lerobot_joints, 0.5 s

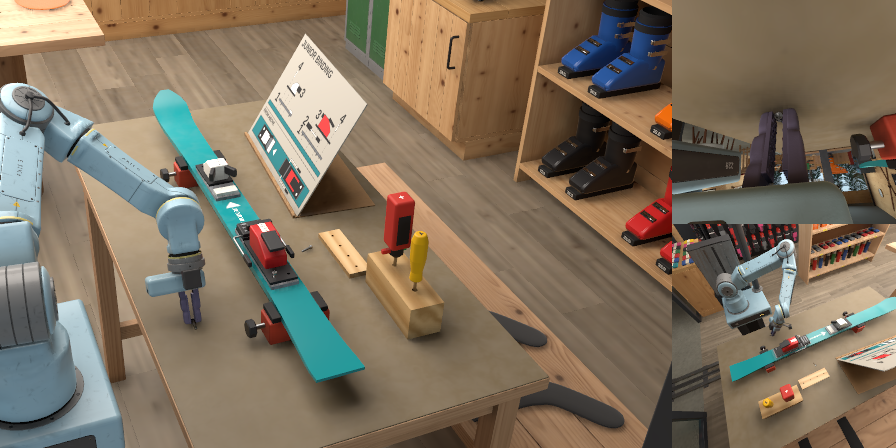R joints 96 -71 115 127 -106 -54 -94, 372 151 15, -2 -45 -89, 100 -4 0, 8. Torso joints 569. Base. Camera 38 -1106 1069, 37 75 -55, 91 -41 5
{"j1.pos": 96.4, "j2.pos": -71.4, "j3.pos": 115.5, "j4.pos": 127.4, "j5.pos": -105.9, "j6.pos": -53.8, "j7.pos": -94.2, "grip.pos": 11, "t1.pos": 568.6, "forward.pos": 0.0, "left.pos": 0.0, "turn_left.pos": 0.0}

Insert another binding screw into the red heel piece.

{"j1.pos": 94.4, "j2.pos": -67.5, "j3.pos": 110.0, "j4.pos": 128.2, "j5.pos": -110.4, "j6.pos": -57.6, "j7.pos": -92.0, "grip.pos": 0, "t1.pos": 568.7, "forward.pos": 0.0, "left.pos": 0.0, "turn_left.pos": 0.0}
